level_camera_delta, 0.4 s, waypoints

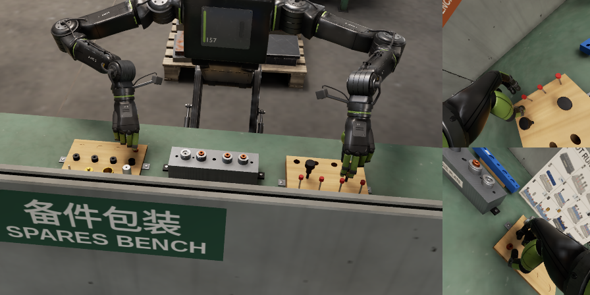R -224 1030 1118, 0 100 0, 18 0 -98, 13, tips 17 27 106, 17 67 108, 7 44 74, -9 40 66, -22 39 59. L 370 930 948, 0 100 0, 7 0 100, 37, tips 15 -21 124, 24 -73 125, 6 -72 125, -10 -40 66, -21 -39 59. Base. Camera 1869, 3 68 73, 100 -4 0

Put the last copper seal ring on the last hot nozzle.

R501533500500500500501t501501500i500499500m499500500r499501500l500500500 L500500500500500500499t500500500i500500500m500500500r500500500l500500500 B500500500
